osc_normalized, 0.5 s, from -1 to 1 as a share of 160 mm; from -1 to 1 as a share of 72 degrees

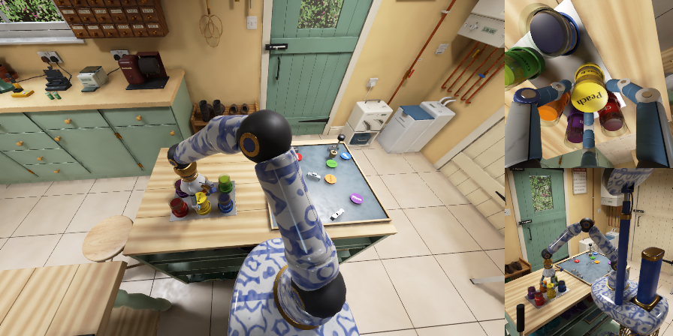R 410 334 103, 1 0 -100, -50 86 0, 60, tips 0 -38 146, 33 19 146, -33 19 146. Base. Head -4 50. Camera 17 145 742, 64 -5 -77, -8 -100 0

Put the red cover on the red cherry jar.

[0.038, -0.067, 0.130, 0.000, 0.000, 0.000, 0.03, 0.000, -0.025, 0.006, 0.018, 0.011, 0.006, -0.018, 0.011, 0.006, 0.000, 0.000, 0.000, 0.000, 0.000]
